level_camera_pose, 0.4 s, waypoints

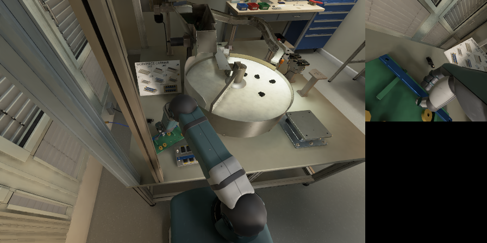R -150 883 593, 7 100 5, -58 0 81, 28, tips 15 25 124, 24 68 125, 6 68 125. Base. Camera 919, 0 79 62, 100 0 0
R463721398507600505442500581028t500500500i500500500m500500500 B500500500

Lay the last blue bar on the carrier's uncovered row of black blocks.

R463722398506600505442500581023t500505500i500495500m501496500
